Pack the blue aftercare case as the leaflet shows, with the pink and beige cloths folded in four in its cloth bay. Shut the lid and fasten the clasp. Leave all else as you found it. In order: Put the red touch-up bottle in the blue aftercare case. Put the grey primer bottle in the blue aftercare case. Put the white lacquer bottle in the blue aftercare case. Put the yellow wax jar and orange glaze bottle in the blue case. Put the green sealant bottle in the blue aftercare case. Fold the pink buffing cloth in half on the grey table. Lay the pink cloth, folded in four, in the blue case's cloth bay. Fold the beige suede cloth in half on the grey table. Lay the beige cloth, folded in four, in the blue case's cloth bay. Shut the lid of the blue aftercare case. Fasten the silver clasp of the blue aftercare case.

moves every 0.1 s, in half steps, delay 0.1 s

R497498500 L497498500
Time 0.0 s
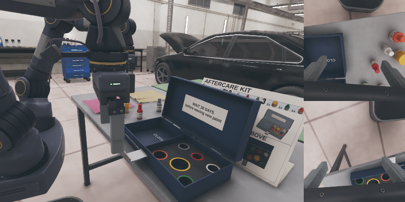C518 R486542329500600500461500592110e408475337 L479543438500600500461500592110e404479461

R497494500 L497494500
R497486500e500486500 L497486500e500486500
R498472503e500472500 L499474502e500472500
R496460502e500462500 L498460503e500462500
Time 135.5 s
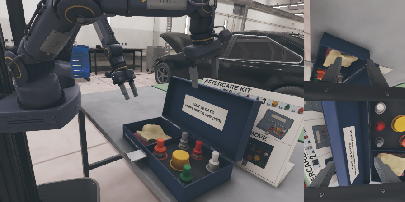C518 R555526398523596516417528451080e469478365 L485561451541586471558500581050e424446495

R530492516
R513496506498500499500
hold
hold
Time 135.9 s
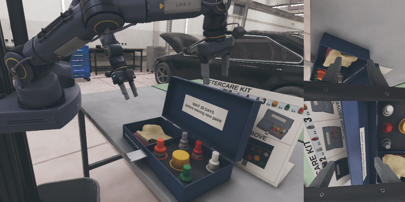C518 R561525401522597513417526450080e474480371 L485561451541586471558500581050e424446495

hold
hold
hold
L498500503
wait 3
R499504502
R502516504
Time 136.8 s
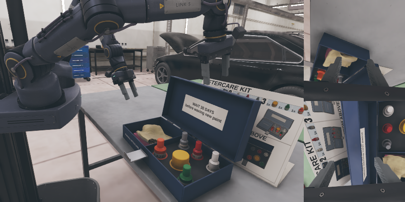C518 R561526401522597513417526450080e474480371 L485561451541586471558500581050e425446495

R504532508
R505544509
R507550508
R505552509500500500478
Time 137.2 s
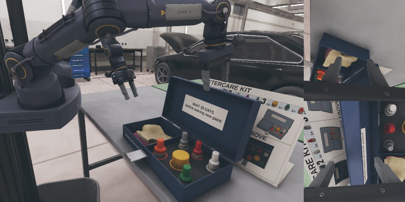C518 R563534402522597513417526450080e475484371 L485561451541586471558500581050e425446495

R499538504500500497500
R488520496501500496500
R468502485503500492500e472490452
R455490477507500491500
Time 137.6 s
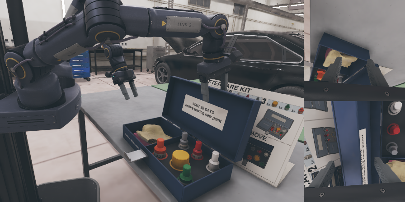C518 R562541402524596514418528451069e472484365 L485561451541586471558500581050e425446495

R444486468507500488500
R437490463508500486500
R433494462510500485500
R431500461512500482500
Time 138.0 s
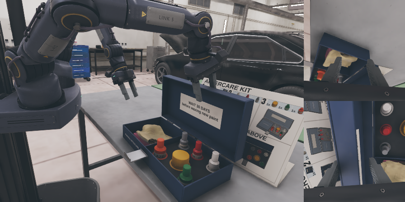C518 R550539395534592520421539453058e456476350 L485561451541586471558500581050e425446495

R435508463513500480500e410482439
R435516463515500478500e412492443
R439524467513500477500e417502450
R441530468512500479500e424512455
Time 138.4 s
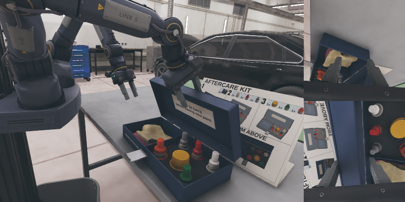C518 R537542386548583528429556458058e437473338 L485561451541586471558500581050e425446495

R446538472512498482500e431522458
R450542473512498482500e441532461
R456548475510500485500e449540462
R459550478508500486500e458546466
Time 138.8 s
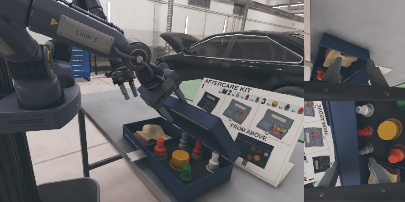C518 R525551380559572535438569463058e423479329 L485561451541586471558500581050e425446495

R465554483507500488500e465550470 L500498500
R470554484505500491500 L502496494
R474550487503500492500 L511494483
R477542490504500495500 L520492472
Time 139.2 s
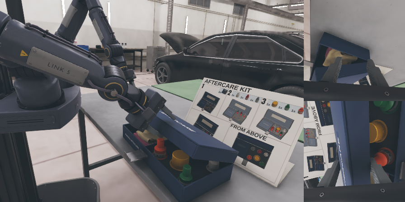C518 R519563376565565539444576466058e416490324 L486561450541586471558500581050e425447495

R481538492502500497500 L529488457
R485530493501500496500 L538486446
R487524494501500496500 L542486441500500500500
R488522496 L544484441
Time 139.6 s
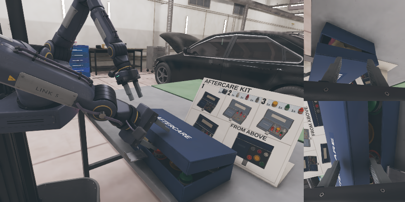C518 R515571374567562540447578468058e413497321 L493559440541587471558500581050e429450489

R490518497 L542482441
R492512497 L543484440
R492508497 L543486440
R490506497 L542492441
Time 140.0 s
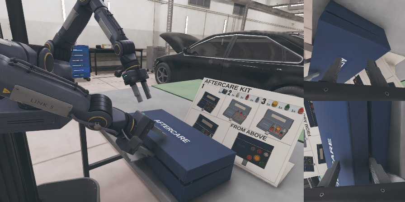C518 R513575373568562540447579468058e412500320 L503556426541587471558500582050e434456483

R482502493 L539500441500498500500
R476498489499500502500 L537510440
R470494484 L534520441
R467492484499500504500 L534526445
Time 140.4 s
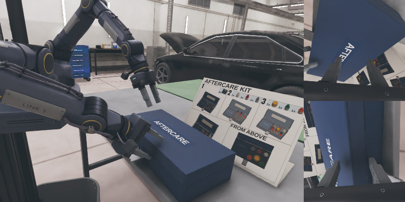C518 R510575370567563540446578467058e405502320 L512557413540587472557500582050e440465473

R472492488 L531526448
R481494492499500502500 L527522453
R488496496 L519516464
L512510479
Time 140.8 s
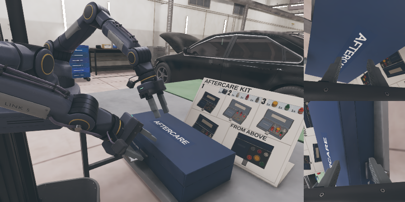C518 R505574367566564539445577467058e400502320 L519563402540587472557500582050e444476465

L505502491
hold
hold
hold
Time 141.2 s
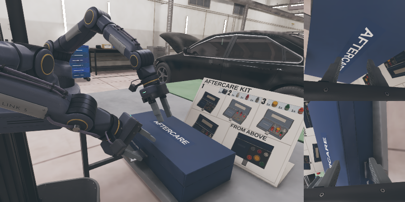C518 R504574367566564539445577467058e400502320 L520564400541587472557500582050e444478464

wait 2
R491504498500500500460 L499506502
R484512495500500500460 L499514502
R473522489498500499460 L499522502
R464532484 L499524502
